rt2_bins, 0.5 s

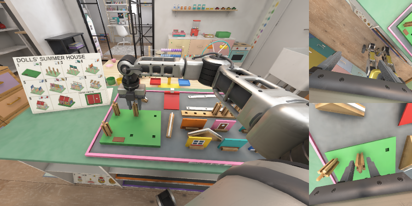R 490 -105 87, 0 0 -100, -47 -88 0, 36. L 243 322 318, 0 0 -100, 0 -100 0, 110. Base. Head -25 42. Camera 116 -35 444, 67 -32 -67, -42 -91 0

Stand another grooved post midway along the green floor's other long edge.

0 109 82 175 128 128 128 171 128 128 128 128 128 128 0 128 128 128 128 128
